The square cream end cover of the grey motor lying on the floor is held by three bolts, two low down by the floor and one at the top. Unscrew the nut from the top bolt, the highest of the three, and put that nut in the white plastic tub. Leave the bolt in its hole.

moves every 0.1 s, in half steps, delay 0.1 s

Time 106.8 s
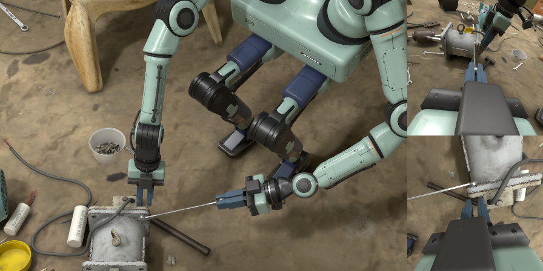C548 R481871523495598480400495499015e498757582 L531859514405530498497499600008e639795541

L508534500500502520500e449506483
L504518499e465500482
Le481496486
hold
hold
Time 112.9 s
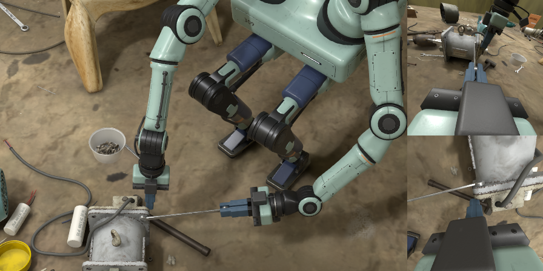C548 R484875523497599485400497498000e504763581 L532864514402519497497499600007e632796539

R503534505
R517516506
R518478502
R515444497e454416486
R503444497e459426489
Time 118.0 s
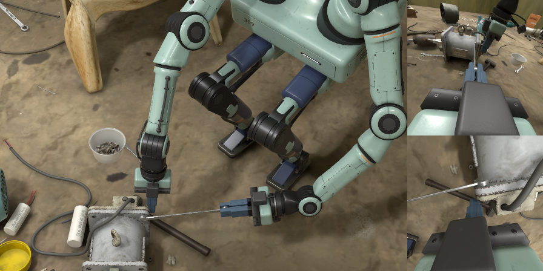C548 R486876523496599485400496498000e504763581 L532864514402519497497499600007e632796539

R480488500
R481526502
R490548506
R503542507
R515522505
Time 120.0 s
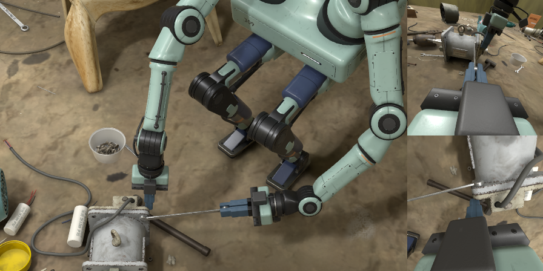C548 R484876523497599485400497498000e504766582 L532864514402519497497499600007e632796539

R515522505
R516478501
R513442495
R502440498
hold
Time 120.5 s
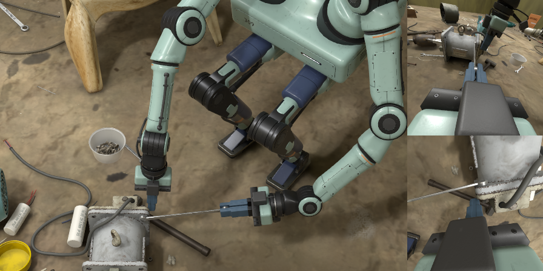C548 R486873523496599484400496498000e501759581 L532864514402519497497499600007e632796539

R502486502
hold
hold
hold
R488512497
R478526499
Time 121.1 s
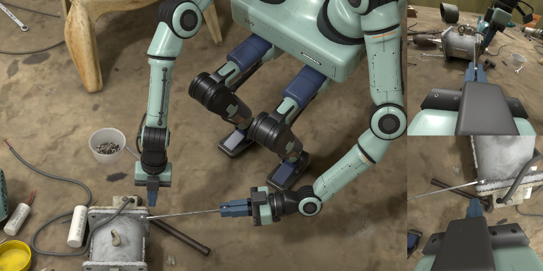C548 R486871523497599485400496498000e500757580 L532864514402519497497499600007e632796539

R477546503
R486554507
R502544509
R515522507
R516480501
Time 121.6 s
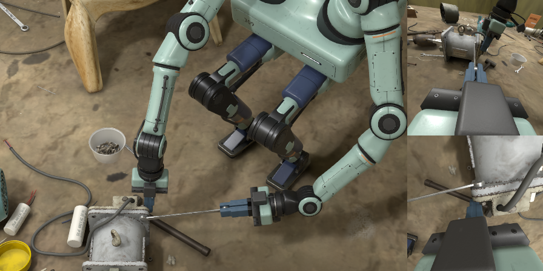C548 R484879524497599485400496498000e506769583 L532864514402519497497499600007e632796539

R510448494
R491456494
R480488500
R481526502
R488546508
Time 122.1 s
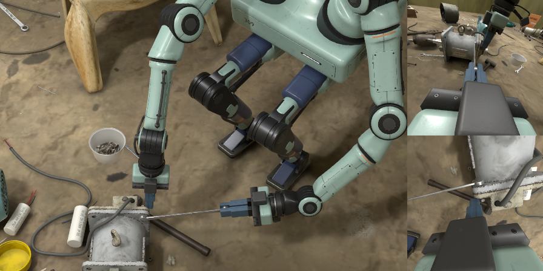C548 R484875523497599485400497498000e503763582 L532864514402519497497499600007e632796539

R502542509
R515522507
R516482503
R510448494
R489454494
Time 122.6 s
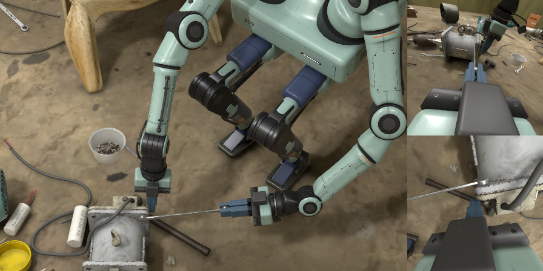C548 R486876523496599485400496498000e503763581 L532864514402519497497499600007e632796539

R480486498
R481526504
R488548508
R504542509
R517522508
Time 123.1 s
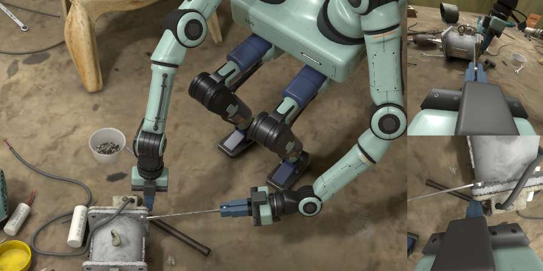C548 R484878523497599485400497498000e506768583 L532864514402519497497499600007e632796539

R516480501
R510448494e457428489
R489454494
R480488498
R481526502
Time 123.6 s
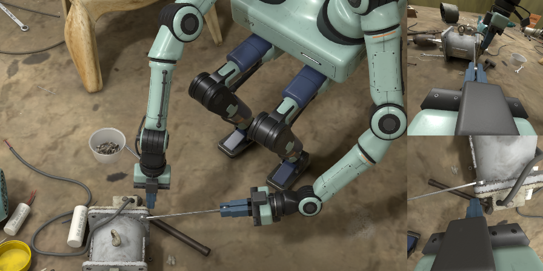C548 R485873523496599485400496498000e501761582 L532864514402519497497499600007e632796539

R488548508
R502542509
R517522508
R518480502
R511448494
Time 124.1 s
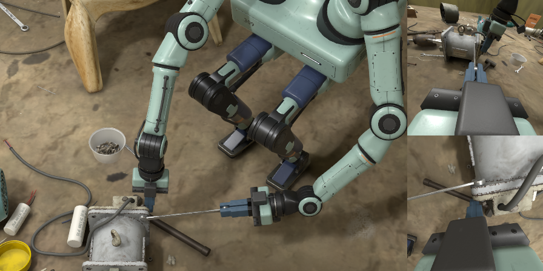C548 R486878524497599485400496498000e505767583 L532864514402519497497499600007e632796539

R489454494
R480488498
R479528504
R488548508
R502542511
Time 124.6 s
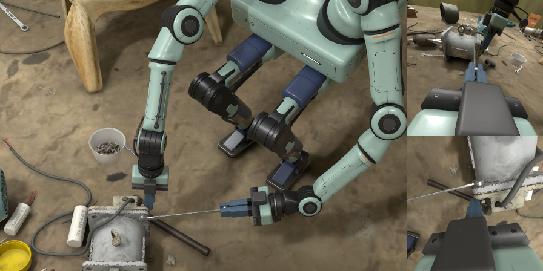C548 R484877523497599485400497498000e504766583 L532864514402519497497499600007e632796539

R514522509
R516480501
R512448492
R492454492
R480488498
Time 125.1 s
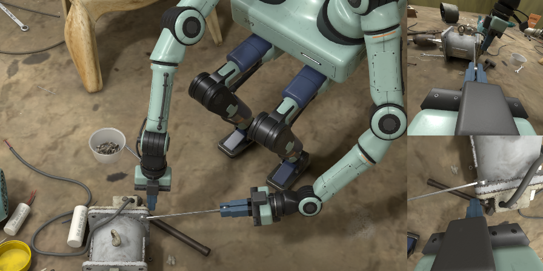C548 R486874523496599485400496498000e501761581 L532864514402519497497499600007e632796539

R481526504
R488548508
R502542511
R514522509
R516480503
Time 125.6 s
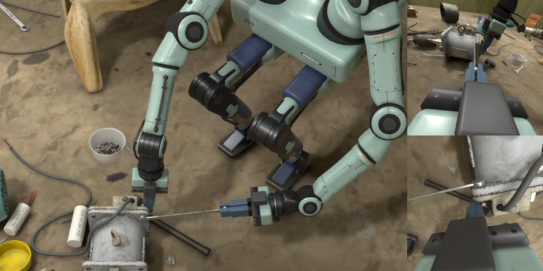C548 R485879524497599485400496498000e505769583 L532864514402519497497499600007e632796539

R510446492
R490454492
R480488498
R481528504
R490548510
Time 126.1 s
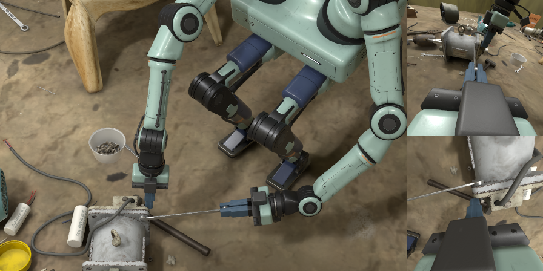C548 R484875523497599485400497498000e502763582 L532864514402519497497499600007e632796539

R504542511
R516522510
R516480501
R512442492
R504440493
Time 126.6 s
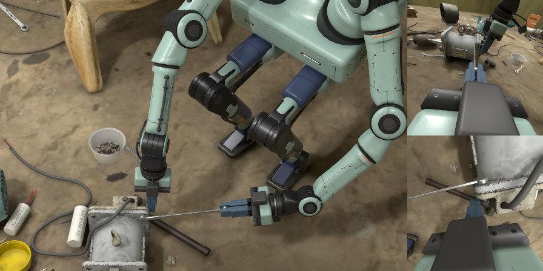C548 R486876524496599485400496498000e503763581 L532864514402519497497499600007e632796539

R500462498
hold
hold
hold
hold
R488512499
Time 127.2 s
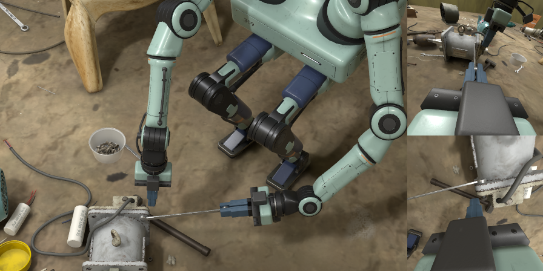C548 R486871523497599485400496498000e500757580 L532864514402519497497499600007e632796539

R478526499
R477546503
R488554508
R504544511
R516524510
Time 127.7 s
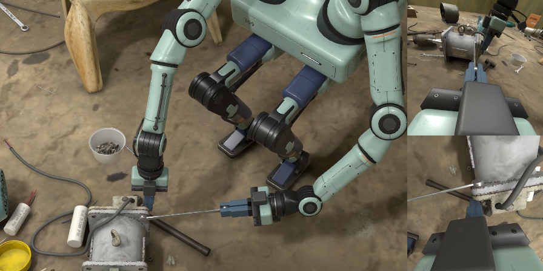C548 R484878524497599485400497498000e505768583 L532864514402519497497499600007e632796539

R516480501
R510446492e459428489
R490454492
R480488498
R481528504
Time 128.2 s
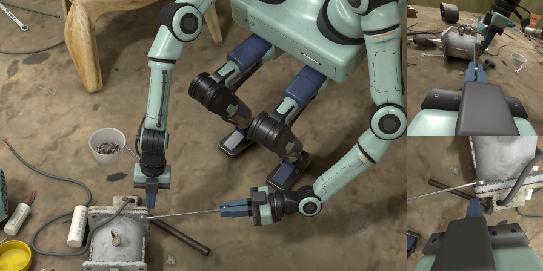C548 R484873523496599485400496498000e501761582 L532864514402519497497499600007e632796539

R490548508
R502542509
R517522508
R518478502
R514442493
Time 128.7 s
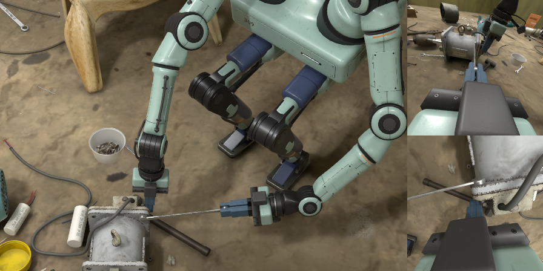C548 R486879524497599485400496498000e504767583 L532864514402519497497499600007e632796539

R503440495
R502462498
hold
hold
R500498500
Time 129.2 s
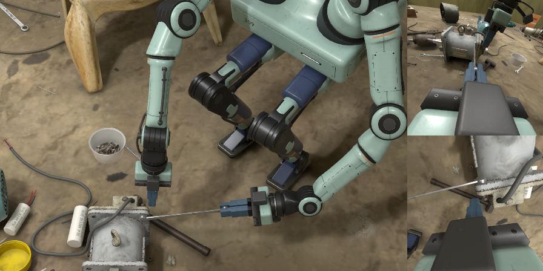C548 R486871523496599485400496498000e500757581 L532864514402519497497499600007e632796539

hold
R494506499
R482520498
R477534501
R480548508
R496544509
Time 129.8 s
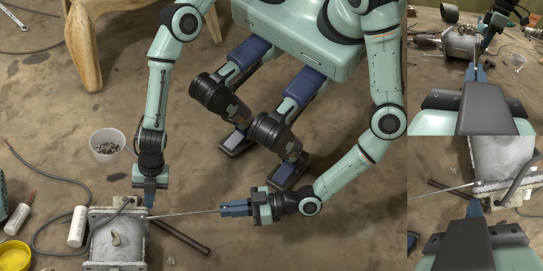C548 R484875523497599485400497498000e502764582 L532864514402519497497499600007e632796539

R510532510
R520510511495500503500
R525490509489500504500
R518472510480504500500
R513468515475512492500
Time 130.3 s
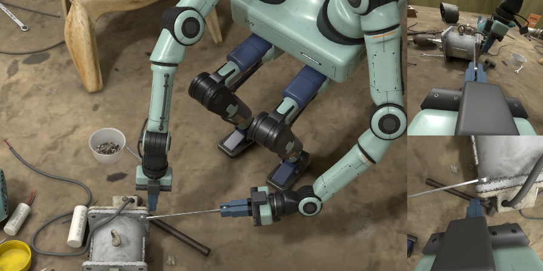C548 R487877525495598480400495498000e501761582 L532864514402519497497499600007e632796539

R509470516473520484500
R507478514474526478500
R504486511475530474500
R503490507477532473500
R501492504478534471500
